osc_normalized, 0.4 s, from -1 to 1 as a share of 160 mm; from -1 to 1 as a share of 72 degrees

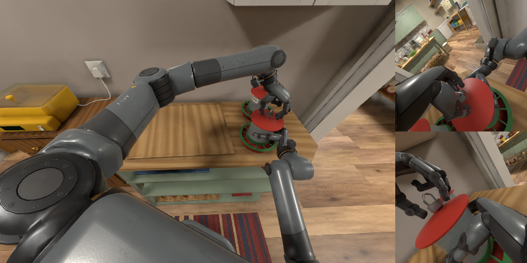R 624 -73 852, 47 84 -27, 88 -48 0, 96, tips 16 -15 120, 29 103 124, 6 101 125, -17 100 123. L 623 -66 942, 0 -1 -100, -5 100 0, 44, tips 17 -17 123, 26 -79 125, 6 -77 124, -13 -41 62. Base. Head 25 49. Camera 120 32 1312, 59 27 -76, 42 -91 0

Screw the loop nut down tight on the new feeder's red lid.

[0.000, 0.000, 0.000, 0.000, 0.000, 0.000, -0.96, 0.009, -0.085, -0.015, -0.016, 0.066, -0.016, -0.006, 0.034, -0.004, 0.006, 0.020, 0.001, 0.000, 0.000, 0.000, 0.000, 0.000, 0.000, 0.11, -0.006, -0.007, 0.002, -0.001, 0.007, 0.000, 0.000, 0.011, 0.000, 0.002, -0.001, 0.018, 0.000, 0.000, 0.000, 0.000, 0.000]
